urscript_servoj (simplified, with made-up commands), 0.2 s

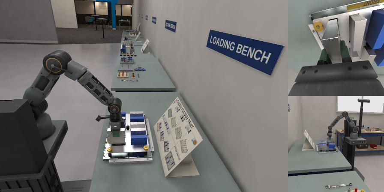R joints 94 30 109 0 41 -2, 32 -434 138, -1 0 -100, 100 -1 -1, 25. Torso joints 589. Base. Camera -696 -489 779, 87 -12 -47, -11 -99 4
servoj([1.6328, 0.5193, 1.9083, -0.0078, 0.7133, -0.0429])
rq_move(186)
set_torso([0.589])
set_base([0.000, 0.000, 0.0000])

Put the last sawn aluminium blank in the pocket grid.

servoj([1.6336, 0.5203, 1.9064, -0.0069, 0.7135, -0.0443])
rq_move(255)
set_base([0.000, 0.000, 0.0002])
